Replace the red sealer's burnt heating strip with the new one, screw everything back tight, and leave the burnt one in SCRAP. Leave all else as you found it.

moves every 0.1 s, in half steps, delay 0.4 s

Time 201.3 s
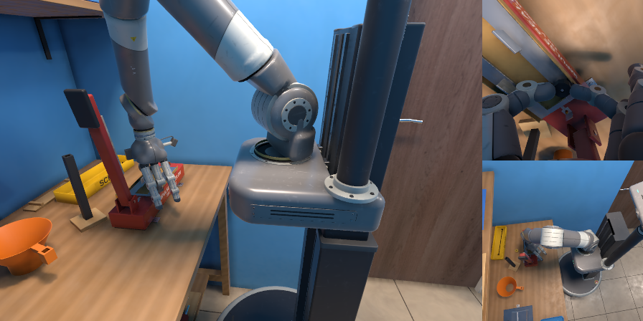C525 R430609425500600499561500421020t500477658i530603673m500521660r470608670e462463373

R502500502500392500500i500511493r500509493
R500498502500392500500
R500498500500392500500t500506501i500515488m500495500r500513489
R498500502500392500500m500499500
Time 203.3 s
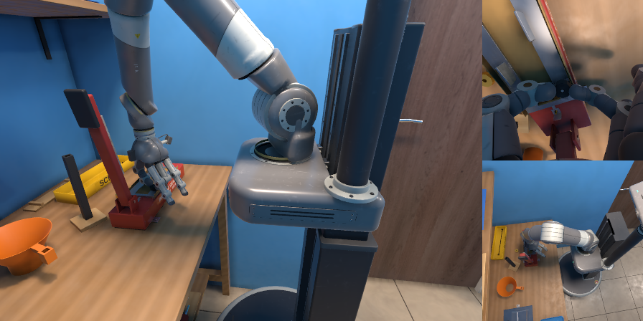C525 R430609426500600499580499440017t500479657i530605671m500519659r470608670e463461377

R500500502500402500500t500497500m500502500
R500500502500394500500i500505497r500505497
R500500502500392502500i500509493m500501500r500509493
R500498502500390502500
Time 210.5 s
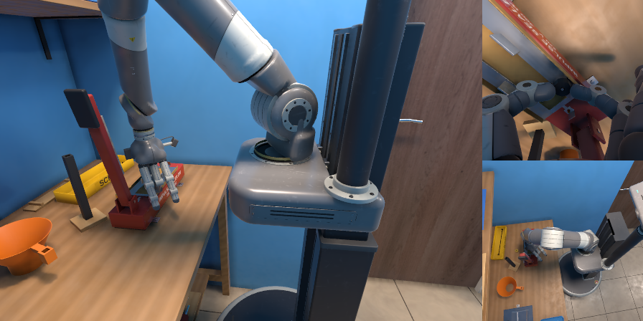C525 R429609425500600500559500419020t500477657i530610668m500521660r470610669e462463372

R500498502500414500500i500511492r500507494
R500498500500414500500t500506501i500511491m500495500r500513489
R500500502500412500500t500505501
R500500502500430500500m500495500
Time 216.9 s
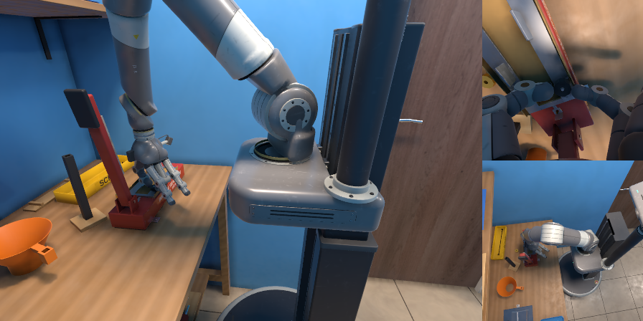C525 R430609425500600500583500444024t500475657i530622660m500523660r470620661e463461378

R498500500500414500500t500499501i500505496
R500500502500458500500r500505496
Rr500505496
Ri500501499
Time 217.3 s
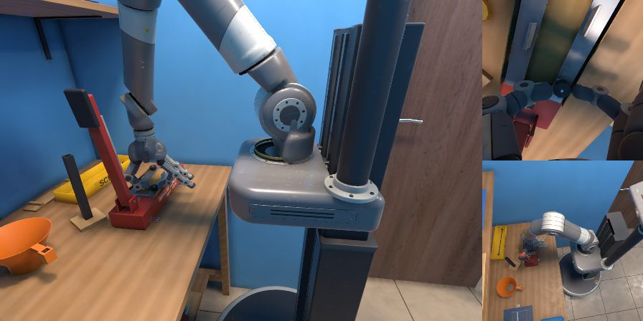C525 R430609426500600500594500534027t500474657i530621660m500524660r470620661e467457388

Rr500501499
R500502500499500494500r500501499
R500504498496496480500
R498504498497496476500t500505500m500495500
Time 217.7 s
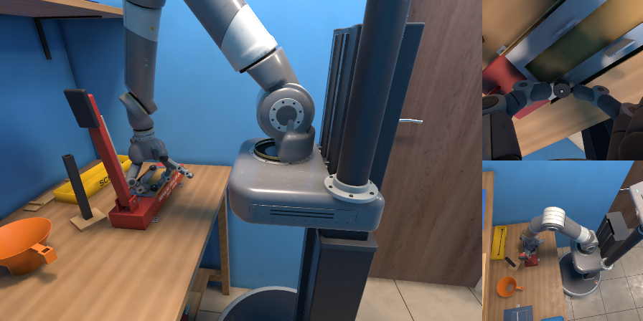C525 R429609426500600500573500569028t500473658i530625657m500524660r470624658e469456392

R498502502499502486500
R502500500501506496500t500505500
R502498500500508500500t500501500m500501500
R500500500502518500500t500502498i500498502m500495497r500500499
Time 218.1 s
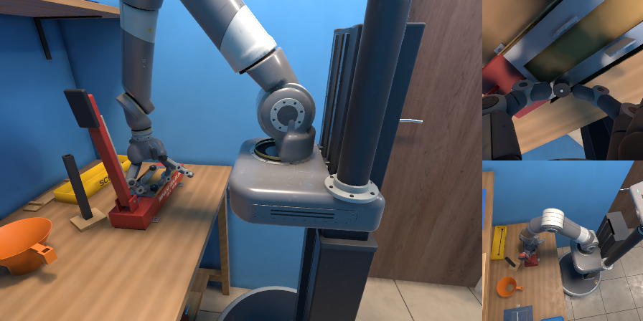C525 R430609426506600499572496569028t500473658i530625657m500524660r470623658e466458391

R500500500504534499500t500506496i500494505m500489494r500497503
R502500500508554498500t500509495i500493506m500483492r500493506
R502500500510578498500i500493506r500492506
R501500496512592500500t500510495i500492506r500491506e489512464
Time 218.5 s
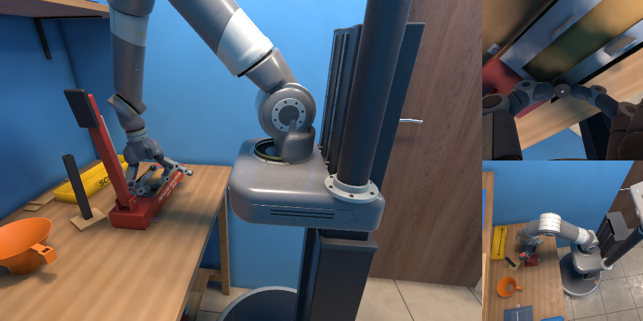C525 R430610426513599498574492567022t500476659i530625657m500521660r470623658e463460389

R500502498514596499500i500492506r500493505
R500504498512598498500i500492506m500487495r500492505
R500504498512598498500i500492505r500492505
R498504498510578498500
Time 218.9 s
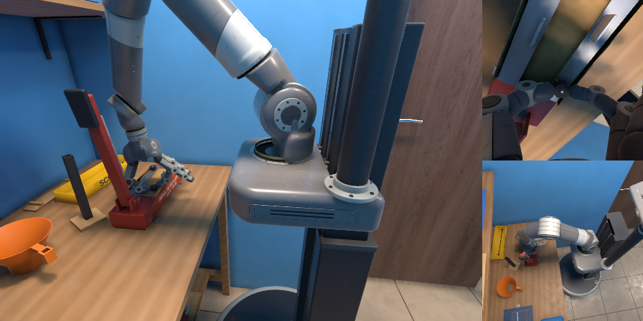C525 R430609426513599498594488531018t500477658i530619662m500518658r470617664e461462384

R498504498506540499500i500497502r500494503
Ri500495503r500495503
hold
Ri500497501r500496502
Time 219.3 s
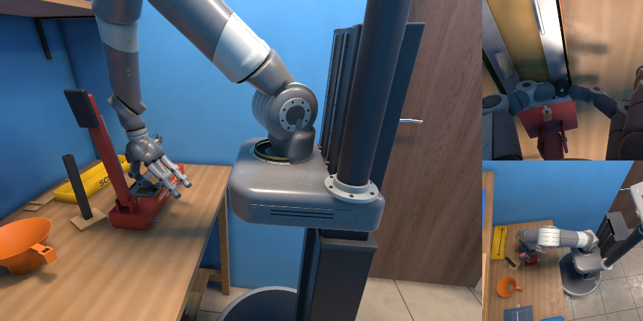C525 R430609426513599498593487466018t500477658i530611668m500518658r470608670e458466374

Rt500505497i500501499m500492497r500498500
R500504498t500501500i500503498m500499500r500501499
R500502498t500499500i500503499m500501500r500503498
R500500498t500497500m500503500r500503499
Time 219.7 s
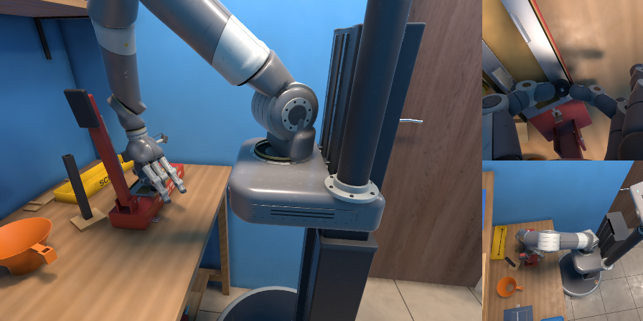C525 R430609426513599498581488443019t500477658i530603673m500519659r470600674e457467371

R500492498t500496500m500504500
R500478500t500494500i500504497m500506500r500506497
R498462502500490500500t500493500i500508494m500507501r500511493
R497454507500470500500t500488503i500513491m500514506r500515490
R493450514500452500500t500486510i500512491m500520518r500515489
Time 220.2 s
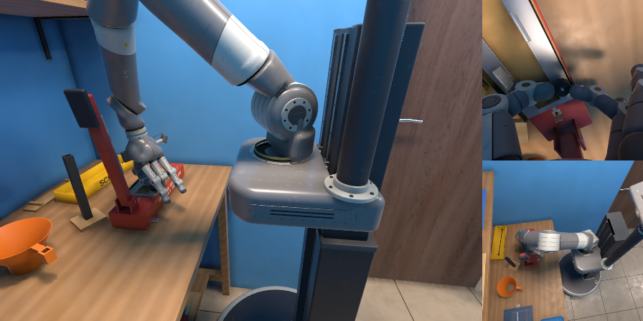C525 R430609425513599498581488442021t500476658i530606672m500520659r470600674e457467371

R485446527500444500500t500478518i500511491m500517516r500512491
R476446544502440502500t500483515i500507494m500514512r500509493e533472530
R467448560505440505500i500505496m500507504e528476537
R463450571510444510500
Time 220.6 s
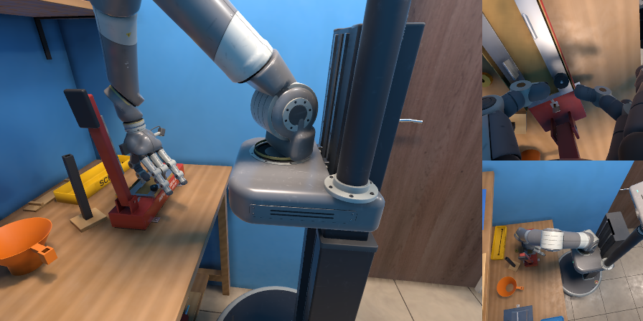C525 R429602426513599499587488451037t500469658i530612667m500529660r470610668e462463371

R460454577520450518500i500501499r500501499
R460460577528458529500
R464466575532468536500
R467472570534476538500
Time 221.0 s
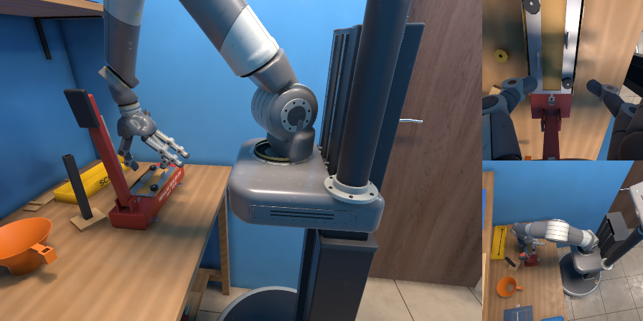C525 R424590435510599507599491494078t500448676i530623658m500549678r470624658e469456377

R475480556534484538500
R480486543534490538500r500502498
R486490533532494536500
R493494524528498537500
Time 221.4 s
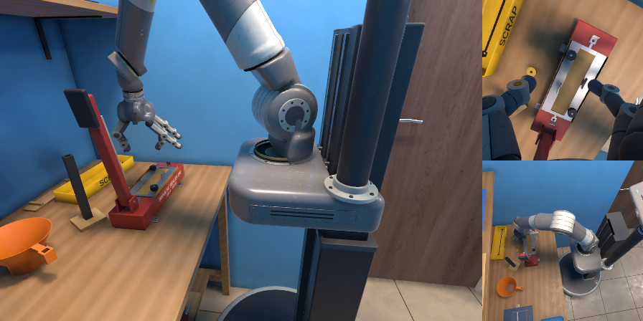C525 R415581453486596524596508527079t500447676i530624657m500550678r470623658e478450382

R497496515523500534500
R499500504515502525500
R500502498509502516500
hold
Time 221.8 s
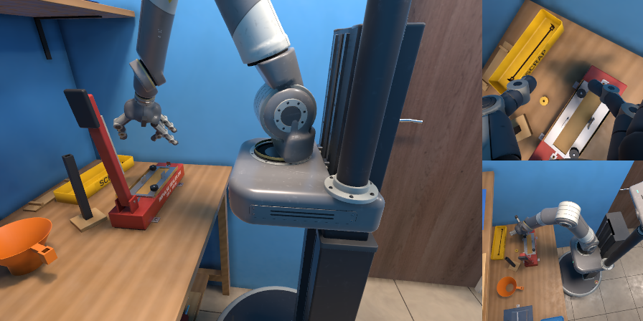C525 R409577463458580543588524541079t500447676i530624657m500550678r470623659e485446390

hold
hold
hold
hold
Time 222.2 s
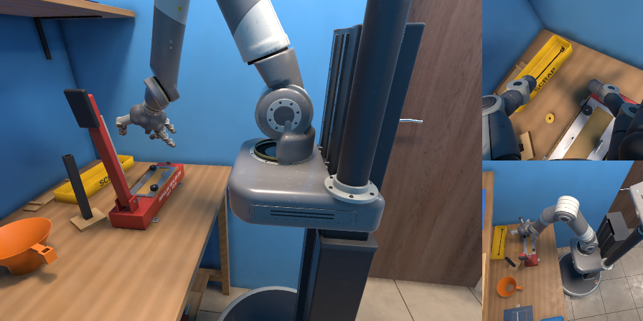C525 R408576466444564553583535544079t500447676i530624657m500550678r470623659e485447395

hold
hold
hold
hold
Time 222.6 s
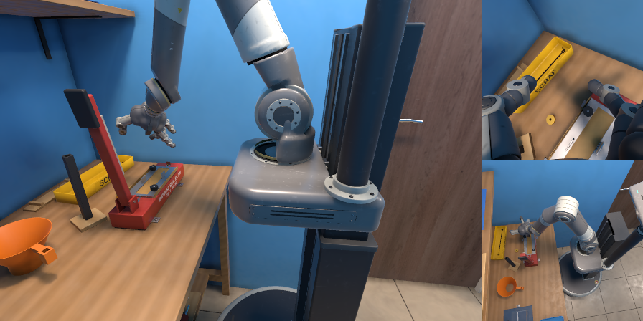C525 R408576466444563553582535544079t500447676i530624657m500550678r470623659e485447395

hold
hold
hold
hold
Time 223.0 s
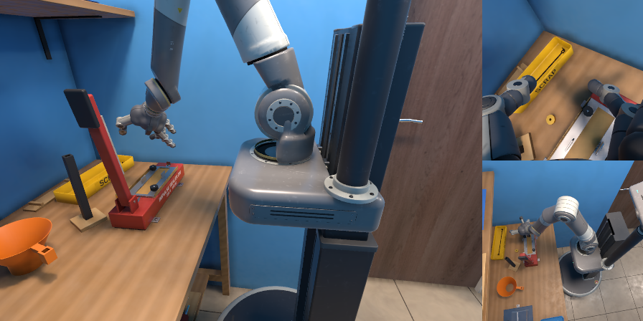C525 R408576466444563553582535544079t500447676i530624657m500550678r470623659e485447395

hold
hold
hold
hold
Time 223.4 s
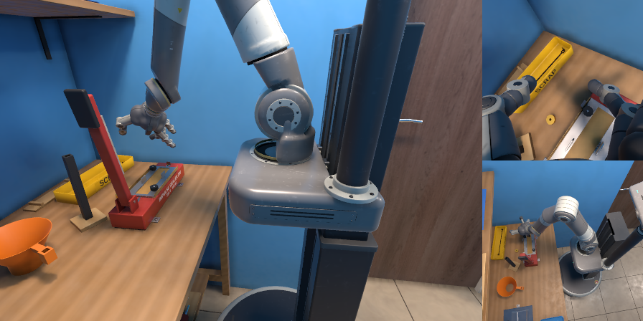C525 R409576466444563553582535544079t500447676i530624657m500550678r470623659e485447395

done
